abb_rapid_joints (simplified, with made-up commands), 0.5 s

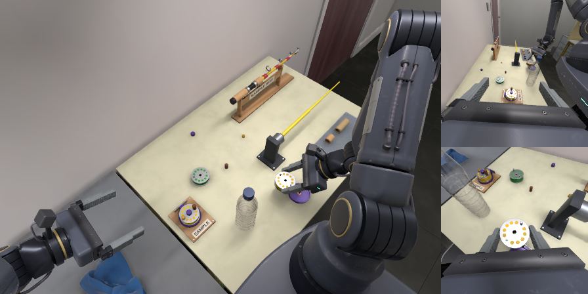R joints 53 40 -18 132 89 46 -13, 280 -325 87, 56 41 -72, 59 -81 0, 61. L joints 7 41 -8 99 54 74 42, 456 86 277, -9 -93 -35, -100 8 2, 110. Torso joints 540. Base. Camera 122 108 882, 41 -40 -82, -73 -69 -2
T_ROB_R: MoveAbsJ [52.7,39.6,-18.3,132.4,88.5,46.3,-13.3], v10, fine, tool0;
T_ROB_R: g_MoveTo 61.4;
T_ROB_L: MoveAbsJ [6.8,41.0,-7.9,98.6,53.6,73.7,41.8], v10, fine, tool0;
T_ROB_L: g_MoveTo 110.0;
Set_torso [540.2];
Set_base [0.0,0.0,0.0];

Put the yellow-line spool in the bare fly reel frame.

T_ROB_R: MoveAbsJ [62.9,44.8,-21.8,129.3,87.4,52.7,-17.8], v150, fine, tool0;
T_ROB_R: g_MoveTo 57.0;
T_ROB_L: MoveAbsJ [6.8,41.1,-7.9,98.6,53.7,73.7,41.9], v10, fine, tool0;
Set_base [0.2,0.0,0.0];
